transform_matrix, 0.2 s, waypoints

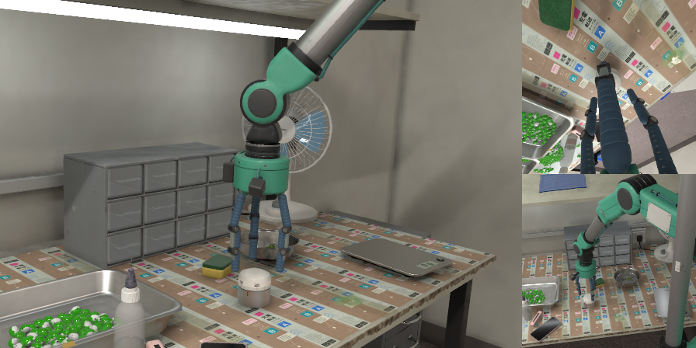R 203 808 83, 0 1 -100, 56 -83 0, 80. Camera -841 886 450, 98 -7 -19, -6 -100 5
matrix: 0.826 0.563 0.001 0.203 0.563 -0.826 0.005 0.808 0.004 -0.004 -1.000 0.083; gripper: 0.080

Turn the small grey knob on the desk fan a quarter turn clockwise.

matrix: 0.790 0.613 0.026 0.239 0.610 -0.789 0.076 0.798 0.067 -0.044 -0.997 0.116; gripper: 0.071
